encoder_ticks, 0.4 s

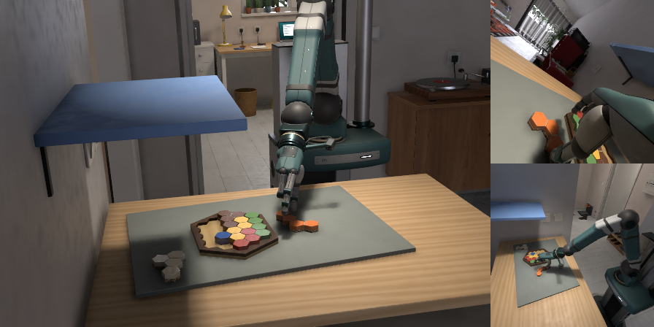R joints 27 19 120 -15 1, 585 -247 59, 29 -14 -95, 84 -43 32, 51, tips 15 2 125, 15 91 126, 6 44 74. Torso joints 564. Base. Camera 1664 -515 531, -94 15 -31, 17 98 -4
2351,2267,3415,1877,2055,51,15,2,125,15,91,126,6,44,74,564,0,0,2048

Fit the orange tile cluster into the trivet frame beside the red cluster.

2361,2265,3376,2007,2170,41,15,9,125,15,85,126,6,44,73,564,0,0,2048
